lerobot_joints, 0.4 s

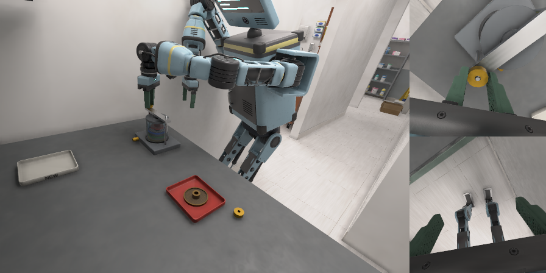R joints 159 -4 -147 122 -40 28 -115, 359 -71 118, 0 0 -100, 0 -100 0, 110. L joints 108 10 -85 63 87 -94 -163, 583 52 156, 0 0 -100, 58 81 0, 29. Torso joints 466. Base. Camera 737 905 461, -41 -79 -46, -91 40 12
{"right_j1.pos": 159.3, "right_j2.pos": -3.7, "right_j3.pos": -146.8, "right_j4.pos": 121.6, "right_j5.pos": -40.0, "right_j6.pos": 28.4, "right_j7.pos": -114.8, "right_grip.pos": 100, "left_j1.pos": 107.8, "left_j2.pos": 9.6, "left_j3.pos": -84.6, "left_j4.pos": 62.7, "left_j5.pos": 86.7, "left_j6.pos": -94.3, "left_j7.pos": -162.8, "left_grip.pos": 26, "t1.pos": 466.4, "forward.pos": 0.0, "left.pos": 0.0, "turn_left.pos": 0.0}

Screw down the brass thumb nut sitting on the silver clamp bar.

{"right_j1.pos": 159.4, "right_j2.pos": -3.7, "right_j3.pos": -146.8, "right_j4.pos": 121.6, "right_j5.pos": -40.0, "right_j6.pos": 28.4, "right_j7.pos": -114.8, "right_grip.pos": 100, "left_j1.pos": 107.8, "left_j2.pos": 9.6, "left_j3.pos": -84.6, "left_j4.pos": 62.7, "left_j5.pos": 86.7, "left_j6.pos": -94.3, "left_j7.pos": -162.8, "left_grip.pos": 40, "t1.pos": 466.5, "forward.pos": 0.1, "left.pos": 0.2, "turn_left.pos": 0.0}
